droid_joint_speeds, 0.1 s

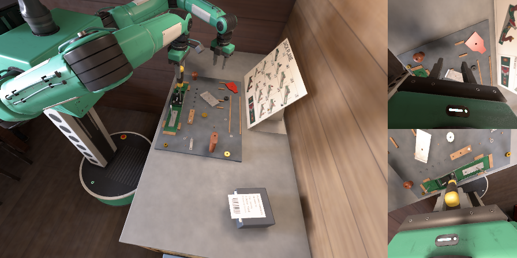R joints 118 -7 -100 87 -60 79 91, 451 184 222, -1 1 -100, -5 -100 -1, 28. L joints 109 64 -109 97 98 -87 -79, 585 424 144, 1 0 -100, 94 -35 1, 47. Torso joints 608. Base. Camera 694 -435 716, -15 57 -81, 95 31 4

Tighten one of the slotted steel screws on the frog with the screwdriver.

[-0.20, 0.06, 0.22, 0.03, -0.25, 0.18, -1.66, 1.00, 0.00, 0.00, 0.00, 0.01, 0.00, 0.00, 0.00, 0.58, 0.001, 0.000, 0.000, 0.00]
